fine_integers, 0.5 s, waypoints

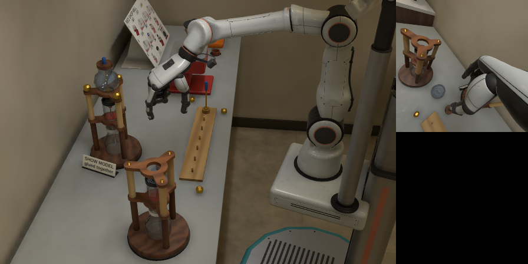R 557 188 339, 0 2 -100, 73 68 2, 62, tips 22 9 177, 21 123 178, 9 62 105, -14 57 94, -30 55 84. Base. Camera -79 1391 1244, 32 -74 -59, -92 -40 -1
55727,18831,33866,-12442,-28776,-327,6203,2152,921,17689,2126,12309,17828,883,6199,10519,-1392,5672,9414,-3015,5538,8431,0,0,0

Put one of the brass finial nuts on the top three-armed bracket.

55788,18684,33849,-12423,-28744,-380,6147,2154,916,17690,2131,12368,17826,885,6200,10531,-1404,5727,9366,-2978,5529,8426,2161,-7672,-14
